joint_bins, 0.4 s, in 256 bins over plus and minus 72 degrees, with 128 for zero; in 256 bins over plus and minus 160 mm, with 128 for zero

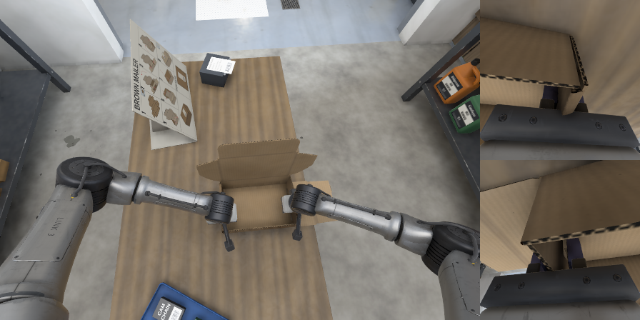R joints 40 41 -87 104 40 -69 65, 373 -174 825, 9 2 -100, -13 99 0, 20. L joints 57 24 -113 105 47 -68 105, 318 70 829, 0 1 -100, -15 99 1, 10. Torso joints 495. Base. Head 3 68. Camera 217 4 1620, 38 2 -93, 6 -100 0

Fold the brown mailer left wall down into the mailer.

129 129 129 131 129 126 128 53 129 129 128 130 129 127 128 0 128 128 128 128 128 128
